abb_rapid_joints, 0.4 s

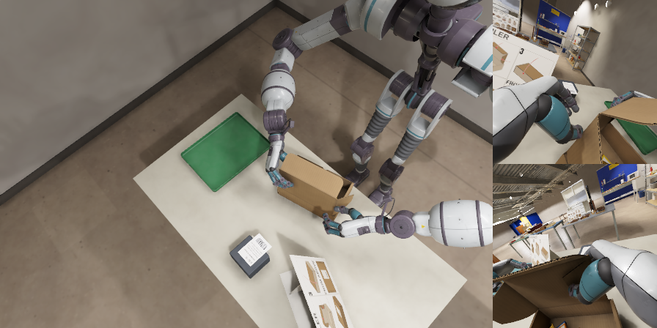R joints 36 47 -38 111 64 -34 52, 644 -72 972, -3 82 -56, 100 5 2, 8, tips 21 43 152, 30 70 154, 6 73 154. L joints 91 63 -110 111 17 -1 123, 633 130 975, -6 -82 -57, -100 8 -1, 31, tips 20 -32 153, 30 -83 155, 6 -84 154. Torso joints 540. Base. Camera 1093 352 2291, -25 -41 -88, -74 67 -10
T_ROB_R: MoveAbsJ [36.2,46.7,-38.5,111.1,63.7,-34.1,52.3], vmax, fine, tool0;
T_ROB_R: g_MoveTo 8.3;
T_ROB_R: Set_thumb [21.3,42.8,152.0];
T_ROB_R: Set_index [29.8,70.2,153.5];
T_ROB_R: Set_middle [5.7,72.8,153.8];
T_ROB_L: MoveAbsJ [91.2,63.0,-109.9,110.5,16.9,-0.9,122.7], vmax, fine, tool0;
T_ROB_L: g_MoveTo 31.0;
T_ROB_L: Set_thumb [20.3,-32.3,153.1];
T_ROB_L: Set_index [29.9,-83.2,154.8];
T_ROB_L: Set_middle [6.0,-84.2,154.5];
Set_torso [540.2];
Set_base [0.0,0.0,0.0];

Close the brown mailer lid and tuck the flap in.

T_ROB_R: MoveAbsJ [36.3,46.6,-38.5,110.9,63.7,-34.2,52.3], vmax, fine, tool0;
T_ROB_R: g_MoveTo 0.0;
T_ROB_R: Set_thumb [23.5,54.0,148.9];
T_ROB_R: Set_index [29.8,66.0,152.2];
T_ROB_R: Set_middle [6.4,67.3,150.7];
T_ROB_L: MoveAbsJ [88.9,60.8,-106.9,110.9,17.4,-3.9,122.2], vmax, fine, tool0;
T_ROB_L: g_MoveTo 10.3;
T_ROB_L: Set_thumb [21.5,-37.8,153.2];
T_ROB_L: Set_index [29.9,-73.1,154.8];
T_ROB_L: Set_middle [6.0,-75.9,154.5];
Set_base [0.0,0.1,0.0];
